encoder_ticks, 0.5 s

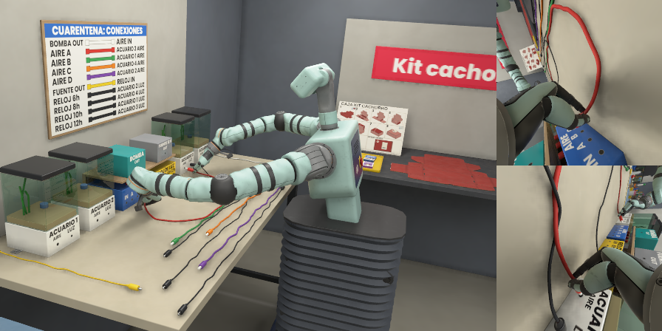R joints 87 56 -79 87 87 -37 -40, 673 -138 842, 65 -15 -74, 3 98 -17, 0, tips 13 31 104, 14 48 105, 5 38 54. L joints 67 63 -48 59 151 -81 -125, 661 311 850, 69 -31 -65, 53 83 17, 0, tips 12 -31 104, 13 -47 106, 6 -38 54. Torso joints 163. Base. Camera -144 1646 1501, 29 -91 -30, -94 -32 7
3034,2689,1153,3036,3038,1623,1594,0,13,31,104,14,48,105,5,38,54,2808,2763,1498,2719,3770,1130,629,0,12,-31,104,13,-47,106,6,-38,54,163,0,0,2048

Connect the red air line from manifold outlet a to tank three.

3048,2668,1154,2995,3090,1596,1575,0,14,36,103,15,42,103,5,38,54,2808,2762,1498,2716,3771,1129,628,0,13,-38,102,15,-40,104,6,-38,54,163,0,0,2048
